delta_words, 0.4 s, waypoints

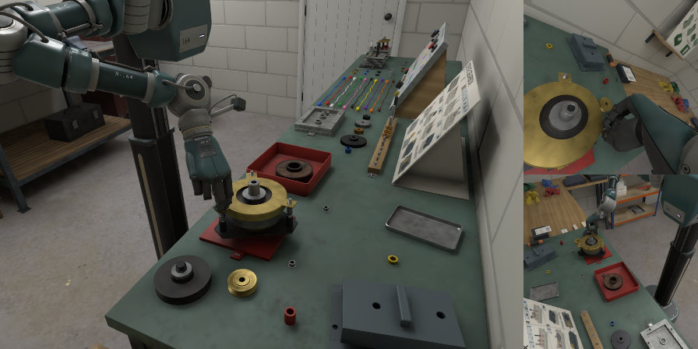R -95 415 597, 1 100 0, 42 0 -91, 5, tips 16 36 124, 24 55 125, 6 56 125, -10 43 56, -22 42 51. Base. Camera 534, -1 51 86, 100 2 0

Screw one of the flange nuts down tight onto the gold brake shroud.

R right 1 down 1 tipaway 1 cw 54 close 5t501507498i499498499m500495498r500499500l500500500 B500500500
